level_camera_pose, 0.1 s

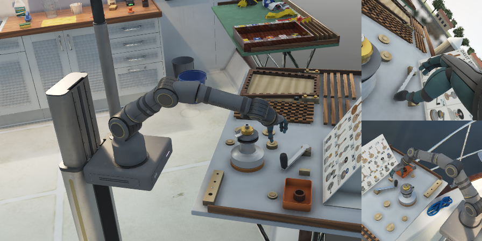R 297 844 1375, 11 99 11, 72 -16 67, 57, tips 13 5 104, 20 76 106, 5 73 105. Base. Camera 1003, -4 48 88, 100 8 0
R574711594511599511572484567057t500500500i500500500m500500500 B500500500

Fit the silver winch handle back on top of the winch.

R579719590512599511572484567046t500507500i500500501m500497500
